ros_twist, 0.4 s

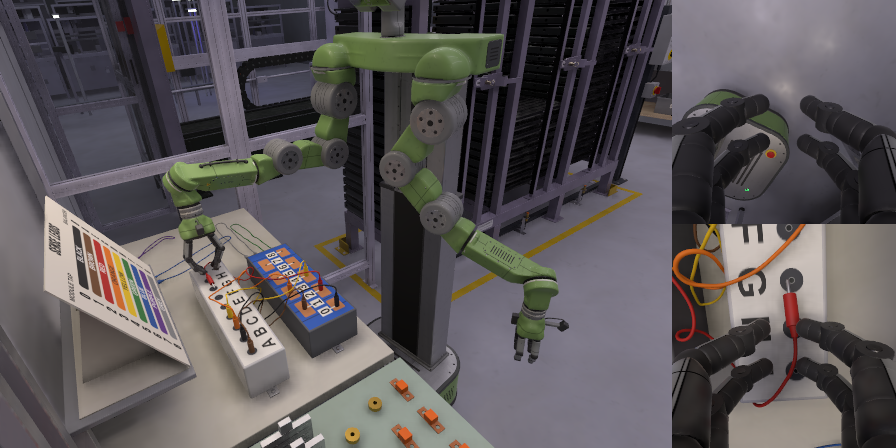R 605 -177 956, 6 28 -96, 98 -19 0, 19, tips 19 -18 147, 18 18 147, -18 18 147, -18 -18 146. L 4 490 670, 0 1 -100, 89 46 0, 24, tips 18 20 146, 18 -20 147, -18 -20 147, -18 20 147. Base. Camera 917 777 1586, -56 -67 -49, -75 66 -6

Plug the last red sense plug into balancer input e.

right_twist: {linear: {x: -0.013, y: 0.016, z: 0.004}, angular: {x: -0.43, y: -0.02, z: 1.15}}
right_gripper: {position: 0.020}
right_thumb: {thumb_x: 0.000, thumb_y: 0.000, thumb_z: 0.000}
right_index: {index_x: 0.000, index_y: 0.000, index_z: 0.000}
right_middle: {middle_x: 0.000, middle_y: 0.000, middle_z: 0.000}
right_ring: {ring_x: 0.000, ring_y: 0.000, ring_z: 0.000}
left_twist: {linear: {x: 0.000, y: 0.000, z: 0.000}, angular: {x: 0.00, y: 0.00, z: 0.00}}
left_gripper: {position: 0.023}
left_thumb: {thumb_x: 0.000, thumb_y: 0.000, thumb_z: 0.000}
left_index: {index_x: 0.000, index_y: 0.000, index_z: 0.000}
left_middle: {middle_x: 0.000, middle_y: 0.000, middle_z: 0.000}
left_ring: {ring_x: 0.000, ring_y: 0.000, ring_z: 0.000}
cmd_vel: {linear: {x: 0.000, y: 0.000}, angular: {z: 0.000}}
